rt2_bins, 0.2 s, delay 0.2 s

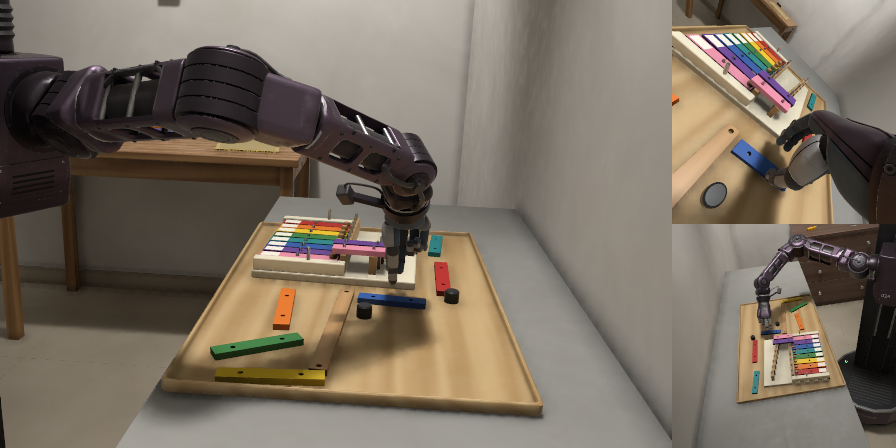R 333 -515 58, 0 0 -100, 91 42 0, 33, tips 12 17 105, 20 62 106, 5 62 106, -9 34 55, -18 33 50. Base. Camera -532 -981 401, 80 53 -27, 56 -83 4

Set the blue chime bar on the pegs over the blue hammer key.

0 128 128 128 128 128 128 151 128 128 128 128 128 128 128 128 128 128 128 128 128 128 128 128 128 128
